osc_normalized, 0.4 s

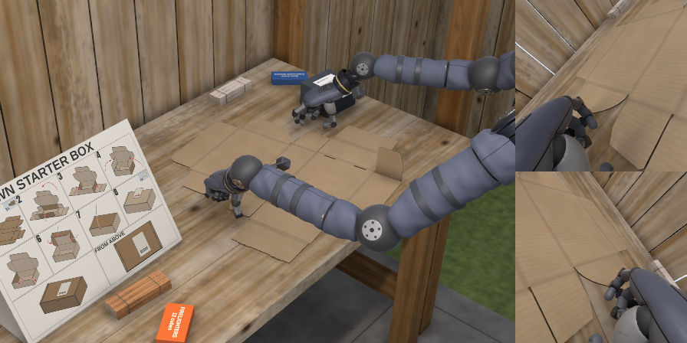R 721 -92 17, 8 6 -99, 81 57 10, 30, tips 16 16 107, 16 78 108, 6 44 75, -10 40 67, -22 39 59. L 684 320 18, 10 -5 -99, -90 42 -11, 30, tips 16 -16 107, 16 -78 107, 6 -43 74, -10 -40 66, -21 -39 60. Base. Camera -267 1485 1180, 49 -65 -58, -80 -60 1

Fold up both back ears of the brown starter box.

[0.006, 0.013, -0.045, 0.000, 0.000, 0.000, 0.38, 0.000, 0.000, 0.000, 0.000, 0.000, 0.000, 0.000, 0.000, 0.000, 0.000, 0.000, 0.000, 0.000, 0.000, 0.000, 0.015, -0.012, -0.049, 0.000, 0.000, 0.000, 0.39, 0.000, 0.000, 0.000, 0.000, 0.000, 0.000, 0.000, 0.000, 0.000, 0.000, 0.000, 0.000, 0.000, 0.000, 0.000, 0.000, 0.000, 0.000]
